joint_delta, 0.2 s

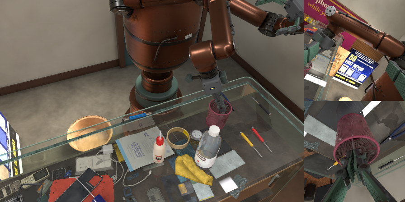R joints 136 -24 142 86 -81 -81 -93, 645 -43 104, 22 38 -90, -87 50 0, 2. L joints 46 54 -5 91 -41 79 -35, 519 175 377, -7 -100 -7, -95 4 32, 138. Torso joints 363. Camera 1122 -583 814, -62 31 -72, 42 91 3

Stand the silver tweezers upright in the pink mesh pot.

R500500499500499499500515
